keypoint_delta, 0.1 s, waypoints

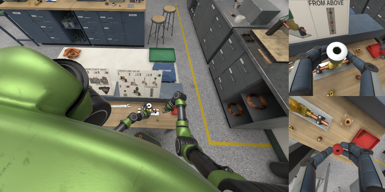R 213 885 288, 0 100 0, 84 0 54, 18, tips 0 -18 145, 12 17 146, -12 18 146. L 42 858 321, 31 57 76, 93 0 -38, 38, tips 0 28 145, 12 -27 147, -12 -28 146. Base. Head 29 63. Camera 1818, 0 89 45, 100 0 0

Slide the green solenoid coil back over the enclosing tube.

R501500500512501508486501491t500510497i500493497m500489496 L500504501486503504514504493t500484495i500515496m500515496 B500500500 E498500
